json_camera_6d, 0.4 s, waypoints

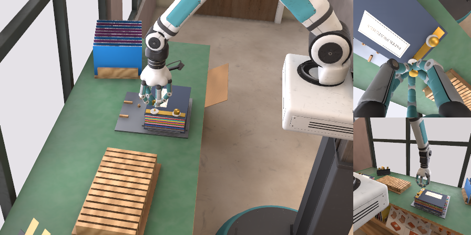R -76 -60 1625, -6 79 62, -39 55 -74, 19, tips 0 -13 143, 14 -5 144, 12 16 145, -12 15 144, -12 -5 145. Base. Camera 1076, 6 -79 -61
{"arm": {"position": [-0.076, -0.060, 1.625], "rotation": [0.920, 0.281, -0.273, -0.388, 0.552, -0.739], "gripper": 0.019, "thumb": [0.000, -0.013, 0.143], "index": [0.014, -0.005, 0.144], "middle": [0.012, 0.016, 0.145], "ring": [-0.012, 0.015, 0.144], "little": [-0.012, -0.005, 0.145]}, "base": [0.000, 0.000, 0.000]}

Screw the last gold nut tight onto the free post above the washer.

{"arm": {"position": [-0.078, -0.045, 1.638], "rotation": [0.918, 0.299, -0.259, -0.389, 0.559, -0.732], "gripper": 0.003, "thumb": [0.000, -0.011, 0.142], "index": [0.004, 0.000, 0.138], "middle": [0.003, 0.006, 0.138], "ring": [-0.004, 0.007, 0.139], "little": [-0.001, 0.002, 0.138]}, "base": [0.000, 0.000, 0.000]}
